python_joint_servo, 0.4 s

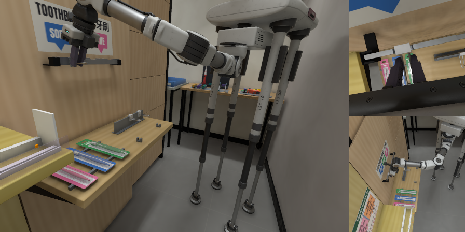R joints -16 97 70 65 -93 -88 11, 874 -251 1079, 19 -35 -92, -89 -46 0, 18. Torso joints 619. Base. Camera 1021 472 1120, -63 -70 -33, -75 65 7
arm.servo_j([-0.273, 1.696, 1.226, 1.138, -1.620, -1.538, 0.193])
arm.gripper.move(0.018)
torso.move(0.619)
base.move(0.000, 0.000, 0.000)

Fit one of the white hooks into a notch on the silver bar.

arm.servo_j([-0.278, 1.691, 1.224, 1.147, -1.617, -1.533, 0.191])
arm.gripper.move(0.015)
